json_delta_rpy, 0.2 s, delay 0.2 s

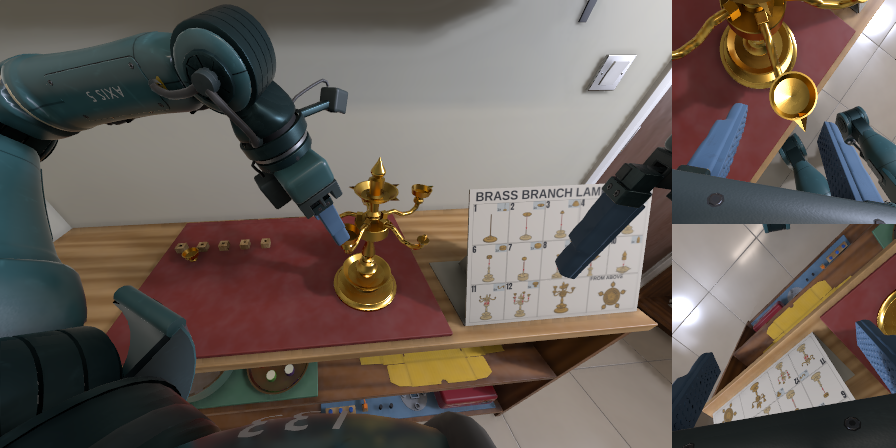R 320 -148 343, 0 0 -100, 0 100 0, 110. L 339 162 291, 33 -24 -91, -58 -81 0, 58. Base. Head 26 37. Camera 107 38 486, 72 35 -60, 44 -90 0

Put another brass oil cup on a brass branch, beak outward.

{"left": {"position": {"x": -3.5, "y": 40.9, "z": -9.8}, "rotation": {"roll": 1.0, "pitch": 1.7, "yaw": 6.0}, "grip": 0.56}}
